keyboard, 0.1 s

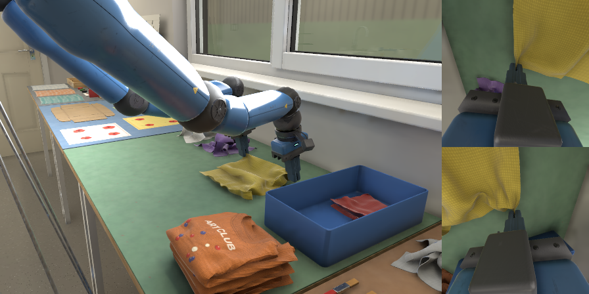R 206 390 913, 19 97 12, 82 -23 52, 2. L 77 390 1116, 19 97 13, -82 23 -52, 2. Base. Camera 1209, 0 32 95, 100 0 0

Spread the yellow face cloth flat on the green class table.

R> r2 x1 L> r2 x1
